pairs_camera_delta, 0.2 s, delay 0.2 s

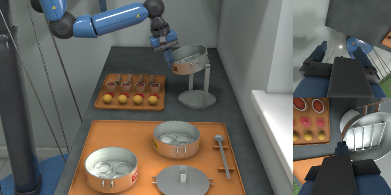R 91 -129 1358, 30 82 49, 93 -36 4, 4. L -215 -449 1812, 13 83 55, 14 53 -84, 94. Base. Camera 1494, 0 -89 -45

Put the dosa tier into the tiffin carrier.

R: position x=+28 y=-2 z=+14 rotation rx=+0.1 ry=+0.1 rz=-0.3 grip=-4 | L: position x=+0 y=+0 z=+0 | base forward=+0 left=+0 turn_left=+0.0
